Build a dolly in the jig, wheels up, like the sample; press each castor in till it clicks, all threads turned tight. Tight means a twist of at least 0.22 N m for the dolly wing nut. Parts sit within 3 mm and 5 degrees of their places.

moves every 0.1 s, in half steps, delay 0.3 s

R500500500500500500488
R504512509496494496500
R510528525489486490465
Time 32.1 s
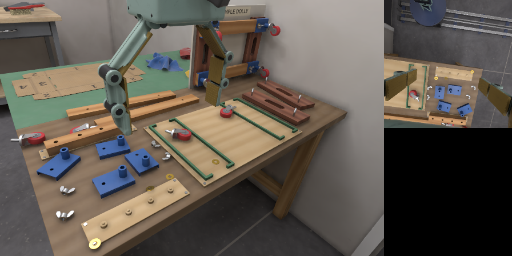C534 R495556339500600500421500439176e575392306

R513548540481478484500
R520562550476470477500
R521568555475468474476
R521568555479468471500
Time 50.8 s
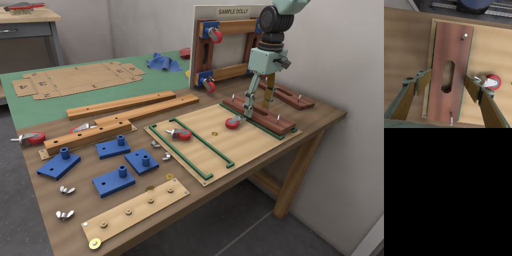C534 R575615462502600499421501439099e605439395

hold
hold
hold
R500500500500500500510
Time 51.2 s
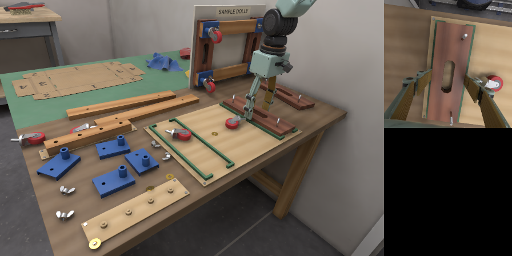C534 R576616462500600500421500439099e606438395

hold
hold
hold
hold
hold
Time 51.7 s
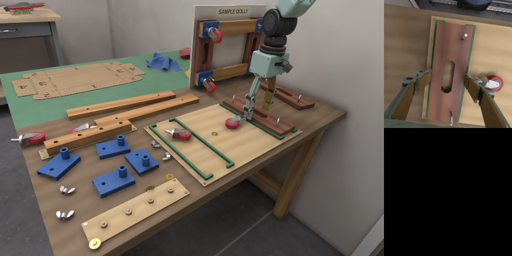C534 R576616462500600500421501439106e606438395

R500480500
R495458497500498500497
R477440484502488501500
R453442469502476501492
R427456454502462501500
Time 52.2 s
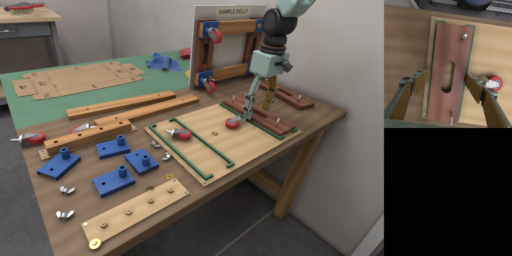C534 R576613462500600500421501439109e606435393

R413476445502454501495
R404492443501452503500
R404496441500452504495
R404498441500452504500
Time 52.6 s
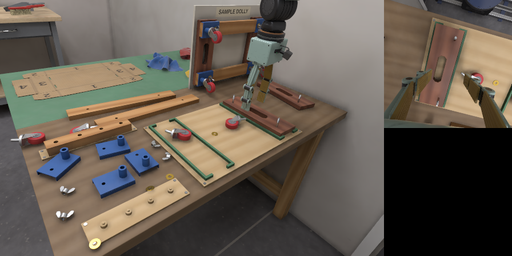C534 R564602455499600503436501423098e600427384

R404498441497450505495
R404496441497450505500
R404498443499452506495
R404496441499452506500
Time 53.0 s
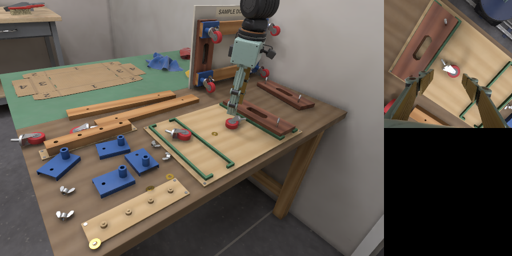C534 R543601442496600503469502405088e588426375

R404498441496452507496
R409498445496454507500
R416498449496458507497
R435498461497466505500
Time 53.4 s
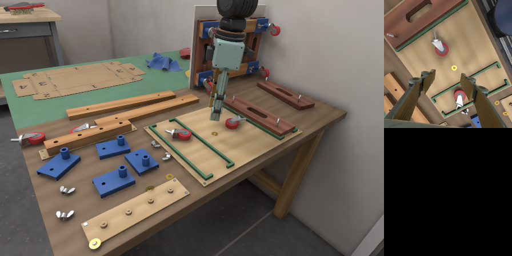C534 R521600429493600501506501400078e577428368

R457498474497478505500
R479500487498490504500
R494500499498498504500
hold
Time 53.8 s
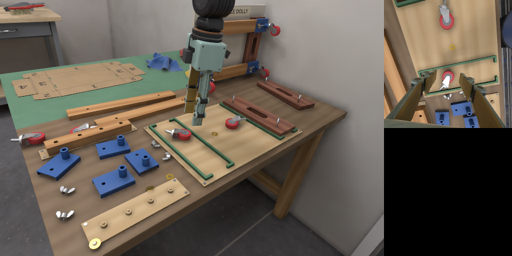C534 R505600419492600497535500406074e569430363

hold
R498524499
R494548499499500502500
R491568500
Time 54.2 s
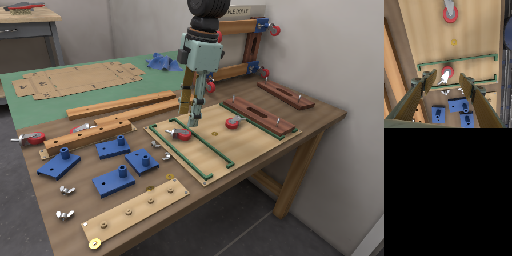C534 R504600418490599496537500407074e569430363

R492566498501500503500
R494552499
R496532498
R500514500
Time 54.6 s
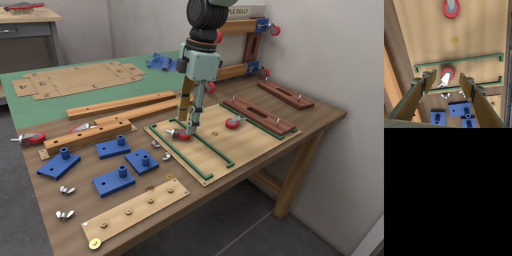C534 R502610418490599495537499407074e565439367

hold
hold
R500498500500500500465
hold
